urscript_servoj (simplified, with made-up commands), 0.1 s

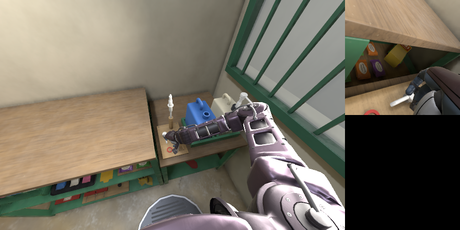R joints 72 42 -119 106 18 -36 74, 447 -89 104, -1 0 -100, 83 56 -1, 31, tips 13 9 91, 13 69 91, 5 37 62, -8 34 56, -18 33 50. Torso joints 636. Base. Head -14 49. Camera 127 -21 735, 64 -16 -75, -25 -97 0
servoj([1.2565, 0.7364, -2.0723, 1.8557, 0.3161, -0.6297, 1.2860])
rq_move(157)
set_thumb([0.013, 0.009, 0.091])
set_index([0.013, 0.069, 0.091])
set_middle([0.005, 0.037, 0.062])
set_ring([-0.008, 0.034, 0.056])
set_little([-0.018, 0.033, 0.050])
set_torso([0.636])
set_base([0.000, 0.000, 0.0000])
set_head([-0.2509, 0.8495])

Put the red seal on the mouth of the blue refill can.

servoj([1.1463, 0.6760, -2.0507, 1.7095, 0.2107, -0.5591, 1.3368])
rq_move(155)
set_index([0.013, 0.069, 0.092])
set_middle([0.005, 0.037, 0.063])
set_little([-0.017, 0.033, 0.050])
set_torso([0.634])
set_base([0.000, 0.000, 0.0001])
